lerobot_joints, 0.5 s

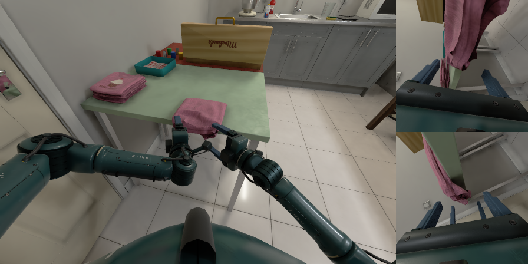R joints 8 28 -31 118 -159 27 -72, 497 -59 798, 79 59 -16, -23 4 -97, 93. L joints 69 22 -103 108 -11 -99 9, 535 76 800, 96 19 -22, -23 6 -97, 96. Torso joints 257. Base. Head 0 43. Camera 112 0 1190, 73 0 -68, 0 -100 0
{"right_j1.pos": 8.2, "right_j2.pos": 28.2, "right_j3.pos": -31.4, "right_j4.pos": 117.6, "right_j5.pos": -158.8, "right_j6.pos": 26.7, "right_j7.pos": -71.8, "right_grip.pos": 85, "left_j1.pos": 68.6, "left_j2.pos": 22.2, "left_j3.pos": -103.0, "left_j4.pos": 107.9, "left_j5.pos": -11.0, "left_j6.pos": -98.6, "left_j7.pos": 9.2, "left_grip.pos": 87, "t1.pos": 257.3, "forward.pos": 0.0, "left.pos": 0.0, "turn_left.pos": 0.0, "pan.pos": -0.1, "tilt.pos": 43.1}

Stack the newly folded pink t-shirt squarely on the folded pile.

{"right_j1.pos": 12.4, "right_j2.pos": 26.4, "right_j3.pos": -29.7, "right_j4.pos": 111.8, "right_j5.pos": -150.1, "right_j6.pos": 26.6, "right_j7.pos": -79.6, "right_grip.pos": 85, "left_j1.pos": 69.7, "left_j2.pos": 20.6, "left_j3.pos": -101.5, "left_j4.pos": 101.5, "left_j5.pos": -9.1, "left_j6.pos": -93.3, "left_j7.pos": 8.5, "left_grip.pos": 87, "t1.pos": 256.7, "forward.pos": 0.1, "left.pos": 0.0, "turn_left.pos": 0.0, "pan.pos": -0.1, "tilt.pos": 43.1}
